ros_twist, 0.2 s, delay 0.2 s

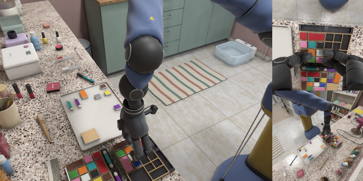R 669 -389 50, 1 -1 -100, 24 97 -1, 26, tips 0 -25 159, 15 23 160, -15 24 161. Base. Camera 967 -55 667, -53 -56 -64, -73 68 0

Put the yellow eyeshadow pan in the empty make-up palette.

twist: {linear: {x: -0.090, y: -0.219, z: 0.003}, angular: {x: 0.00, y: 0.00, z: 0.00}}
gripper: {position: 0.025}
thumb: {thumb_x: 0.000, thumb_y: 0.006, thumb_z: 0.000}
index: {index_x: 0.000, index_y: 0.000, index_z: 0.000}
middle: {middle_x: 0.000, middle_y: -0.003, middle_z: -0.005}
cmd_vel: {linear: {x: 0.000, y: 0.000}, angular: {z: 0.00}}
